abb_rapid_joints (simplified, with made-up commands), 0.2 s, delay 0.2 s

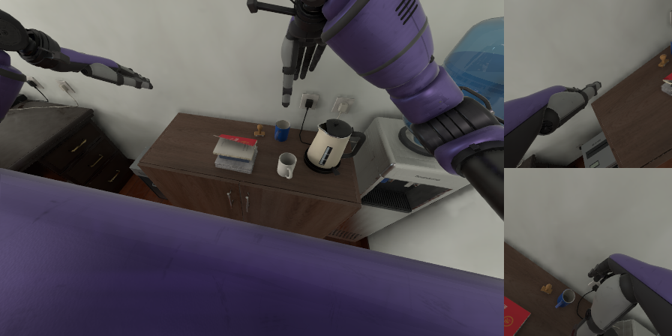R joints 81 7 -55 98 41 -114 64, 765 18 361, 0 0 -100, 100 0 0, 168, tips 26 -19 216, 37 182 218, 7 183 219, -22 184 213, -49 181 180. L joints 10 68 21 119 67 -91 20, 620 677 277, 0 1 -100, -100 -1 0, 69, tips 126 -155 145, 45 -243 179, 8 -258 189, -29 -240 184, -64 -203 163. Torso joints 473. Camera 121 16 681, 59 13 -80, 22 -98 0
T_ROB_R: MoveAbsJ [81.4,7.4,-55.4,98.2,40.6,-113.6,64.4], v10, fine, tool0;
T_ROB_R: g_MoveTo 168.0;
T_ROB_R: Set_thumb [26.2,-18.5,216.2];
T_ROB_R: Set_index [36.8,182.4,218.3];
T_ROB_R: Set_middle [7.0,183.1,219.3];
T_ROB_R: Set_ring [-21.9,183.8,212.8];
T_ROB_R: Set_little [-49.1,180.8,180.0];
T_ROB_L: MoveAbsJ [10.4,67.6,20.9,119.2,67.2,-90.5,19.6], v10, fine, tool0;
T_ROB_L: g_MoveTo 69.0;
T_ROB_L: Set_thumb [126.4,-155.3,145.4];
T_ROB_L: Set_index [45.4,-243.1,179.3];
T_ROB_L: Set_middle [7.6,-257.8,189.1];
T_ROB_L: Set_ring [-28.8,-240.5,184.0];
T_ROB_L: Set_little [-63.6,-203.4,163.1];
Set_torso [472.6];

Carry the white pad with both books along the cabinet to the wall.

T_ROB_R: Set_thumb [30.2,-16.5,217.2];
T_ROB_R: Set_index [36.8,185.4,217.3];
T_ROB_R: Set_ring [-22.0,183.8,212.8];
T_ROB_R: Set_little [-49.1,180.7,180.0];
T_ROB_L: MoveAbsJ [10.5,67.7,20.7,119.1,67.5,-90.6,19.4], v10, fine, tool0;
T_ROB_L: g_MoveTo 49.4;
T_ROB_L: Set_thumb [97.0,-181.8,131.0];
T_ROB_L: Set_index [47.1,-249.8,171.0];
T_ROB_L: Set_middle [7.6,-268.8,178.1];
T_ROB_L: Set_ring [-30.8,-253.5,170.0];
T_ROB_L: Set_little [-69.5,-214.8,150.0];
